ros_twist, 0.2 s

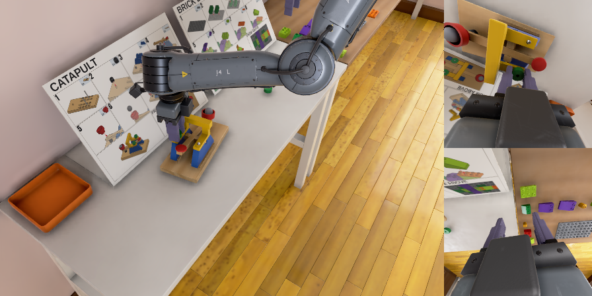R 380 -282 138, 0 0 -100, 0 -100 0, 60. L 406 435 98, 0 0 -100, -23 97 0, 25. Base. Camera -33 975 782, 33 -59 -73, -87 -49 1

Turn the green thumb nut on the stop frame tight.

right_twist: {linear: {x: 0.000, y: 0.000, z: 0.000}, angular: {x: 0.00, y: 0.00, z: 0.00}}
right_gripper: {position: 0.060}
left_twist: {linear: {x: 0.000, y: 0.000, z: 0.000}, angular: {x: 0.00, y: 0.00, z: 0.00}}
left_gripper: {position: 0.040}
cmd_vel: {linear: {x: 0.000, y: 0.000}, angular: {z: 0.00}}
